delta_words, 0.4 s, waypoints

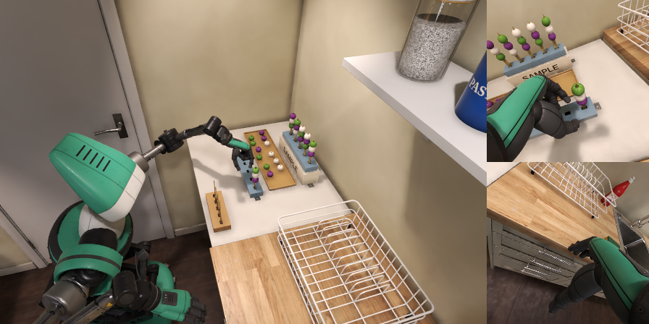R -172 896 354, 0 100 0, 100 0 8, 96, tips 15 -12 123, 21 106 124, 4 106 125, -13 107 122, -28 104 102. L 7 877 940, 12 94 -32, -94 1 -33, 21, tips 15 -21 125, 15 -72 126, 6 -44 72, -10 -40 64, -22 -40 56. Base. Camera 988, 0 67 74, 100 0 0

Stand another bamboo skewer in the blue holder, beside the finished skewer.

R right 0 L left 127 down 43 near 68 cw 5 close 1t500500500i500500500m500500502r500500502l501501504 B500500500
